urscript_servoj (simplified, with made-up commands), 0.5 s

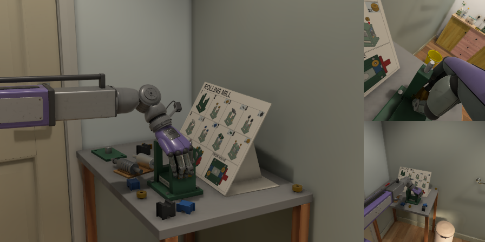R joints -4 88 145 145 73 -88, 756 -50 78, 21 7 -98, 22 -97 -2, 24, tips 16 22 122, 22 62 123, 4 60 123, -12 59 119, -28 59 108. Torso joints 618. Base. Camera 265 -1266 555, 36 90 -25, 93 -37 -1
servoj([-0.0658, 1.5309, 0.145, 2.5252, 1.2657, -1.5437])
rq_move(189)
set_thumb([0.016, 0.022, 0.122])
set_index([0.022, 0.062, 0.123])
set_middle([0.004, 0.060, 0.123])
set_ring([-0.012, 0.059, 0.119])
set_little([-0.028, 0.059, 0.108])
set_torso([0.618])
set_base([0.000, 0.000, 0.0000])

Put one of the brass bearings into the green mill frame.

servoj([-0.0657, 1.5338, 0.145, 2.5261, 1.2681, -1.5458])
rq_move(184)
set_thumb([0.016, 0.021, 0.122])
set_index([0.021, 0.063, 0.123])
set_middle([0.004, 0.062, 0.123])
set_ring([-0.012, 0.060, 0.120])
set_little([-0.028, 0.060, 0.108])
